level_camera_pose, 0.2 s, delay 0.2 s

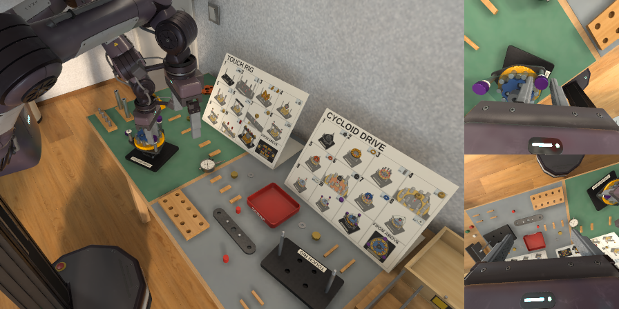R -109 469 629, 0 100 0, -45 0 89, 110. L -275 731 872, 0 100 0, -18 0 -98, 31. Base. Camera 869, 0 68 73, 100 0 0
R473617407500600500455500589110 L431683468500600500482500402031 B500500500

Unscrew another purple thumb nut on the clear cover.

L431683468500600500410500457031
